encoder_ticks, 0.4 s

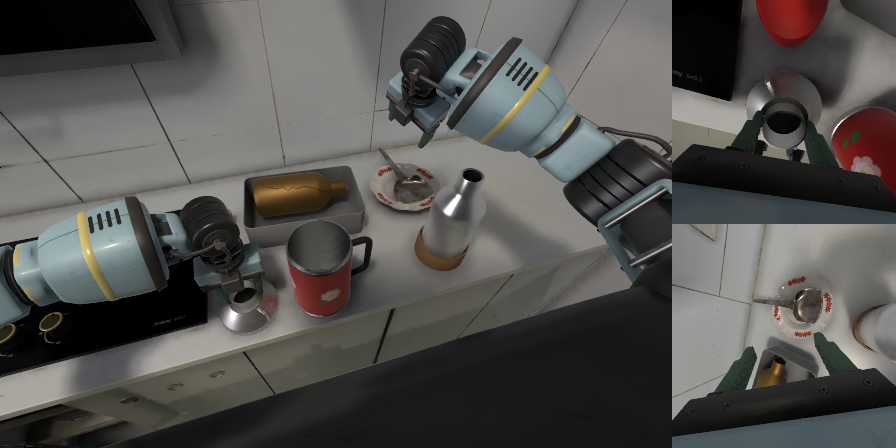R joints 86 40 -58 86 -133 94 100, 630 -323 268, 45 -20 -87, -83 -45 -33, 80. L joints 89 24 -97 93 -105 78 76, 451 86 64, -1 0 -100, 7 -100 0, 54. Torso joints 489. Base. Head -16 49. Camera 125 -21 609, 63 -18 -76, -27 -96 0
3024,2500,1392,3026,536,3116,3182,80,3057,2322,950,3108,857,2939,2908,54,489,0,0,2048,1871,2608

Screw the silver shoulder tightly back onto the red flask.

3010,2642,1375,3266,539,3174,3104,80,3056,2323,949,3108,857,2938,2908,45,489,0,0,2048,1871,2608
